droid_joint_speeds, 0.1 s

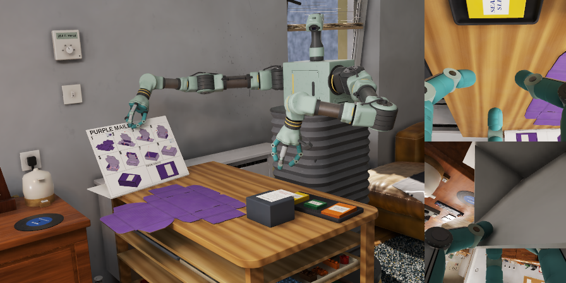R joints 88 40 -71 34 -104 75 42, 755 -426 998, 59 28 -75, -31 94 11, 1, tips 0 -12 145, 4 6 142, -6 2 141. L joints 64 53 -61 111 -123 103 53, 460 215 885, 1 -34 -94, 84 51 -17, 50, tips 0 33 147, 29 -16 147, -29 -17 146. Torso joints 322. Base. Camera 1613 1405 1312, -56 -80 -20, -81 58 -6

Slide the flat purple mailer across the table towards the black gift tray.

[0.00, 0.00, 0.00, 0.00, 0.00, 0.00, 0.00, 0.97, 0.000, 0.000, 0.000, 0.014, 0.002, 0.003, -0.015, 0.007, 0.002, 0.00, 0.00, 0.00, 0.00, 0.00, 0.00, 0.00, 0.65, 0.000, 0.000, 0.000, 0.000, 0.000, 0.000, 0.000, 0.000, 0.000, 0.000, 0.000, 0.000, 0.00]
